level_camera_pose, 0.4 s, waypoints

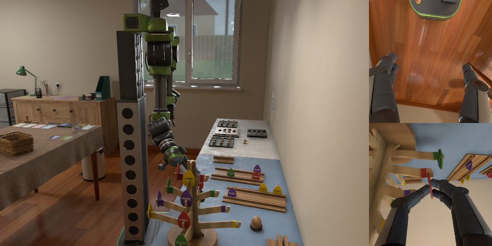R 40 446 940, 67 74 -9, 15 -1 99, 0, tips 0 -6 144, 12 7 146, -12 7 146. L -154 517 2048, 0 100 0, -100 0 5, 126, tips 0 75 145, 12 -74 147, -12 -74 147. Base. Camera 1404, 0 24 97, 100 0 0
R510611485567574491515499599000t500500500i500500500m500500500 L461629762500600500400500505126t500500500i500500500m500500500 B500500500

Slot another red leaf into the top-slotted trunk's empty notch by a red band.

R510614484567574493515495599000t500527483i500473484m500475485 L462629762 B499499500
